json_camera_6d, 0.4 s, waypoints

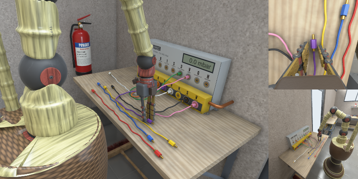R 64 133 889, 4 94 34, -74 26 -62, 27. Base. Camera 527, 4 -90 -43
{"arm": {"position": [0.064, 0.133, 0.889], "rotation": [0.668, 0.226, -0.709, -0.743, 0.260, -0.617], "gripper": 0.027}, "base": [0.000, 0.000, 0.000]}

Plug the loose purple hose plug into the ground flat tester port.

{"arm": {"position": [0.064, 0.133, 0.889], "rotation": [0.668, 0.225, -0.709, -0.742, 0.258, -0.618], "gripper": 0.000}, "base": [0.000, 0.000, 0.000]}
